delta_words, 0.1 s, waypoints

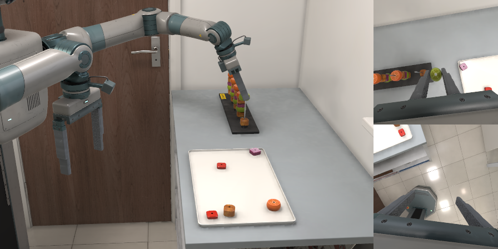R -260 568 1068, 0 100 0, -41 0 -91, 128. L 219 645 1711, 40 91 2, 6 0 -100, 37. Base. Camera 1644, 0 41 91, 100 0 0

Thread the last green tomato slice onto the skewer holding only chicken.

R near 1 L right 15 up 6 away 71 tipaway 0 close 1 B500500500
